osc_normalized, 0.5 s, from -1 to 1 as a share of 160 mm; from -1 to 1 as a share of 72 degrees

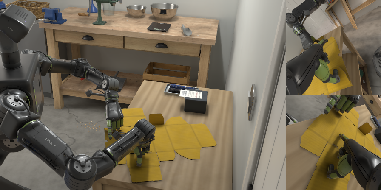R 477 -151 -4, 0 -13 -99, 4 99 -13, 63, tips 16 16 107, 27 146 95, 6 44 74, -10 40 66, -21 39 60. L 385 30 20, 1 -17 -99, -2 98 -17, 61, tips 16 -17 107, 26 -143 97, 6 -43 74, -10 -40 66, -21 -39 60. Base. Camera 307 -1212 871, 15 87 -47, 99 -16 3

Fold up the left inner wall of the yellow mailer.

[-0.001, -0.002, 0.000, 0.000, 0.000, 0.000, -0.01, 0.000, 0.000, 0.000, 0.000, 0.000, 0.000, 0.000, 0.000, 0.000, 0.000, 0.000, 0.000, 0.000, 0.000, 0.000, 0.176, 0.450, 0.274, 0.080, 0.001, 0.008, -0.28, 0.000, 0.000, 0.000, 0.000, 0.000, 0.000, 0.000, 0.000, 0.000, 0.000, 0.000, 0.000, 0.000, 0.000, 0.000, 0.000, 0.000, 0.000]
